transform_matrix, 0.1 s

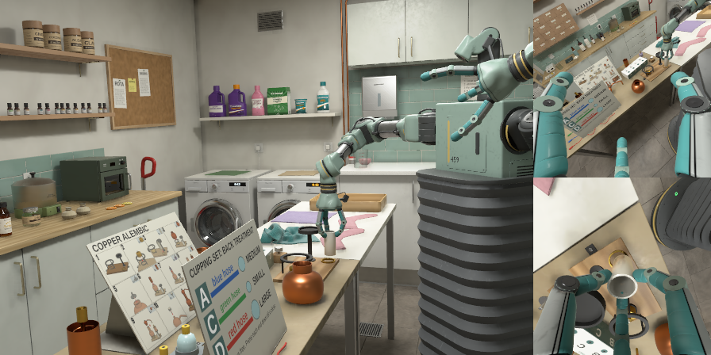R 307 -470 120, 0 0 -100, 18 98 0, 35, tips 0 -25 146, 22 13 145, -22 12 146. L 373 262 570, 40 -82 -40, -86 -48 14, 142, tips 0 82 147, 71 -41 147, -71 -41 147. Base. Camera 1148 1219 569, -34 -93 -13, -94 34 -4
right matrix: -0.983 0.183 0.003 0.307 0.183 0.983 0.001 -0.470 -0.003 0.002 -1.000 0.120; gripper: 0.035; thumb: 0.000 -0.025 0.146; index: 0.022 0.013 0.145; middle: -0.022 0.012 0.146
left matrix: 0.307 -0.864 0.398 0.373 -0.296 -0.485 -0.823 0.262 0.905 0.135 -0.404 0.570; gripper: 0.142; thumb: 0.000 0.082 0.147; index: 0.071 -0.041 0.147; middle: -0.071 -0.041 0.147
base: 0.000 0.000 0.000

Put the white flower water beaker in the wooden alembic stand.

right matrix: -0.983 0.181 0.000 0.307 0.181 0.983 0.001 -0.470 0.001 0.001 -1.000 0.121; gripper: 0.020; thumb: 0.000 -0.009 0.139; index: 0.003 0.001 0.136; middle: -0.002 0.001 0.136
left matrix: 0.307 -0.864 0.399 0.373 -0.296 -0.485 -0.823 0.262 0.905 0.135 -0.404 0.570
